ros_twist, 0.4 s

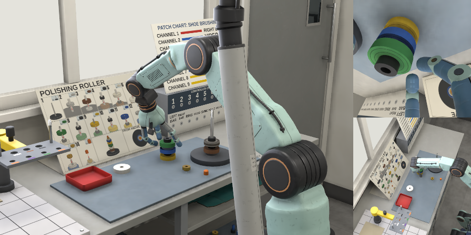R 617 -108 875, 14 -40 -91, 94 34 0, 59, tips 0 -82 146, 13 7 147, -13 8 146. Base. Camera -673 877 1457, 74 -61 -29, -64 -77 0

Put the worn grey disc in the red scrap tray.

twist: {linear: {x: -0.035, y: 0.071, z: 0.055}, angular: {x: 0.00, y: 0.00, z: 0.00}}
gripper: {position: 0.058}
thumb: {thumb_x: 0.000, thumb_y: 0.000, thumb_z: 0.000}
index: {index_x: 0.000, index_y: 0.000, index_z: 0.000}
middle: {middle_x: 0.000, middle_y: 0.000, middle_z: 0.000}
cmd_vel: {linear: {x: 0.000, y: 0.000}, angular: {z: 0.000}}
